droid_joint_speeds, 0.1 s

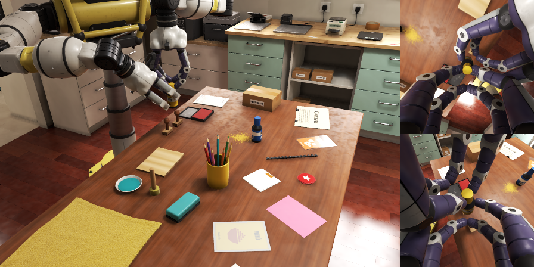R joints 83 27 -81 80 -64 66 -143, 774 13 148, -10 67 -73, 99 15 0, 34, tips 29 -29 235, 29 31 235, -29 10 228, -29 -12 229. L joints 94 16 -81 80 -87 101 -54, 745 55 212, 0 0 -100, -48 -88 0, 18, tips 30 22 234, 29 -22 234, -29 -11 230, -29 9 229. Torso joints 545. Camera 1994 -514 739, -76 42 -50, 50 86 -3

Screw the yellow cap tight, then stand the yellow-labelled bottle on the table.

[0.00, 0.00, 0.00, 0.00, 0.00, 0.00, 0.00, 0.90, 0.000, 0.000, 0.000, 0.000, 0.000, 0.000, 0.000, 0.000, 0.000, 0.000, 0.000, 0.000, -0.01, 0.03, 0.01, 0.02, -0.04, -0.02, -0.77, 0.98, 0.000, 0.000, 0.000, 0.000, 0.000, 0.000, 0.000, 0.000, 0.000, 0.000, 0.000, 0.000, 0.000]
